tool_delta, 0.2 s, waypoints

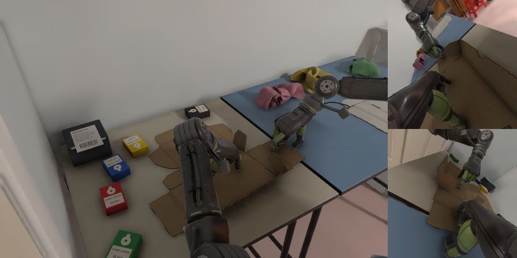R 270 616 728, -8 100 -2, -92 -9 -38, 32, tips 15 15 108, 16 79 109, 6 44 75, -10 41 66, -21 39 60. L 65 602 612, -6 99 12, -83 2 -55, 68, tips 13 11 123, 13 -100 125, 6 -44 67, -10 -41 60, -22 -41 54. Base. Camera 616, -2 59 81, 100 3 0

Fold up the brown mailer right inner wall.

R500500504500501500501t500499501i500500500m500500500r500500500l499501500 L504501520498504501485t502494502i502502501m500500500r500499499l501500500 B500500501
